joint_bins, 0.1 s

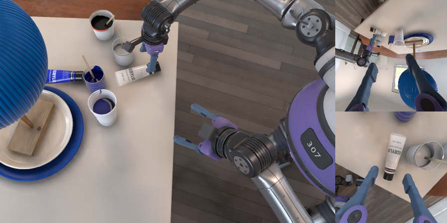R joints 45 75 -35 102 -104 95 29, 462 -490 110, 16 -4 -99, -16 -99 1, 62. L joints 96 9 -70 88 -94 59 -147, 501 -153 337, 27 -75 -61, 80 53 -30, 70. Torso joints 130. Camera 715 160 1268, -18 -36 -92, -90 44 0

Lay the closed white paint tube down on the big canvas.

134 127 130 128 129 135 128 157 128 128 128 128 128 128 128 180 128
